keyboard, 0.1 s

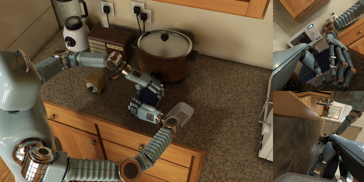R -14 1117 848, 22 47 86, -97 0 25, 108, tips 16 25 127, 25 153 128, 7 153 128, -12 154 122, -28 157 102. L 1 1067 872, 9 99 -13, -92 13 37, 102, tips 16 -30 127, 24 -148 127, 6 -148 127, -11 -150 122, -28 -141 106. Camera 1145, -4 76 65, 100 5 0

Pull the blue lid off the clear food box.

R> little 0 -2 1 L> x16
